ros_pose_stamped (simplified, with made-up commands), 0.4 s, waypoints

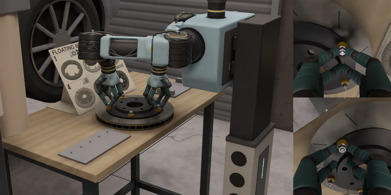R 309 -26 915, 9 -4 -99, 46 89 1, 18, tips 19 -17 131, 19 17 131, -19 17 131, -19 -17 131. L 477 60 915, 1 -10 -99, 100 9 0, 6, tips 19 11 130, 19 -11 131, -19 -6 127, -19 4 127. Base. Camera -565 1375 1546, 52 -78 -35, -84 -55 0
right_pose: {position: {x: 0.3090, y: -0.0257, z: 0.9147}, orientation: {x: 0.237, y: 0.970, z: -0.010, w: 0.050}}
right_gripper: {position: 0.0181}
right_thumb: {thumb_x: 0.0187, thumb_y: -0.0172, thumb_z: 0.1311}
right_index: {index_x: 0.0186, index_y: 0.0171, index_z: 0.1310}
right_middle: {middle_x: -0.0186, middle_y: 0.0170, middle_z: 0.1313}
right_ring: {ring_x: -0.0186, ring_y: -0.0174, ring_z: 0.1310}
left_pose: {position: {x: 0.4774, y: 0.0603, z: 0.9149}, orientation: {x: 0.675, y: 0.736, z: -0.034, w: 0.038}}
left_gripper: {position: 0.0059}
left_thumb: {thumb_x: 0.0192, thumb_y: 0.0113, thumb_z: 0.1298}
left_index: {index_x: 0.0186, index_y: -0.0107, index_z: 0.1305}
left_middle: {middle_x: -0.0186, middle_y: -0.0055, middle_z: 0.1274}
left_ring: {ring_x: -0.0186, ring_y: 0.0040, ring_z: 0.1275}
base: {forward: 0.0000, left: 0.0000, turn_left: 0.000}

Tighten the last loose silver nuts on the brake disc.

right_pose: {position: {x: 0.3107, y: -0.0211, z: 0.9144}, orientation: {x: 0.091, y: 0.994, z: -0.003, w: 0.053}}
right_gripper: {position: 0.0180}
right_thumb: {thumb_x: 0.0187, thumb_y: -0.0174, thumb_z: 0.1312}
right_index: {index_x: 0.0186, index_y: 0.0170, index_z: 0.1309}
right_middle: {middle_x: -0.0186, middle_y: 0.0167, middle_z: 0.1310}
right_ring: {ring_x: -0.0186, ring_y: -0.0169, ring_z: 0.1313}
left_pose: {position: {x: 0.4664, y: 0.0637, z: 0.9157}, orientation: {x: 0.879, y: 0.474, z: -0.046, w: 0.025}}
left_gripper: {position: 0.0000}
left_thumb: {thumb_x: 0.0189, thumb_y: -0.0152, thumb_z: 0.1143}
left_index: {index_x: 0.0186, index_y: 0.0286, index_z: 0.0999}
left_middle: {middle_x: -0.0186, middle_y: 0.0245, middle_z: 0.1044}
left_ring: {ring_x: -0.0186, ring_y: -0.0260, ring_z: 0.1035}
base: {forward: 0.0000, left: -0.0001, turn_left: 0.000}
